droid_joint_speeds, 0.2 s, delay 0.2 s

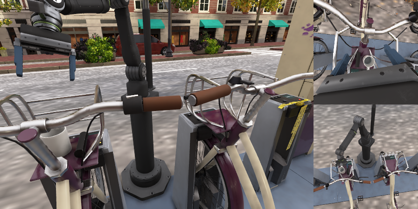R joints -7 23 76 18 55 114, 635 130 351, 42 30 -85, 85 -45 27, 105. Camera 871 581 431, -82 -41 -40, -44 90 -3

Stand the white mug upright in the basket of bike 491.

[0.13, 0.17, 0.15, 0.06, -0.15, 0.36, 0.05]
